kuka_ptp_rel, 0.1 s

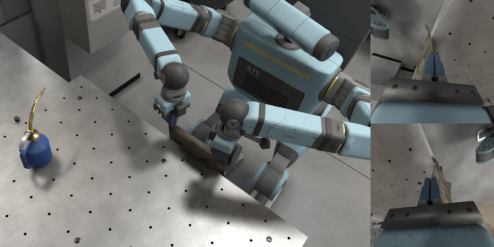R joints 118 24 -100 87 -65 93 165, 605 -97 975, 1 0 -100, -97 23 -1, 1. L joints 119 24 -102 87 116 -92 -15, 604 97 975, 0 0 -100, 97 24 0, 2. Torso joints 18. Camera 1238 358 1864, -55 -35 -76, -63 77 10

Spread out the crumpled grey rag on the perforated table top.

R: PTP_REL {A1 -0.84, A2 -1.04, A3 -0.93, A4 -2.82, A5 -1.02, A6 -1.15, A7 1.76}
R: GRIP(0.0)
L: PTP_REL {A1 -0.96, A2 -1.14, A3 -0.79, A4 -3.04, A5 -0.98, A6 1.06, A7 1.45}
L: GRIP(0.0)
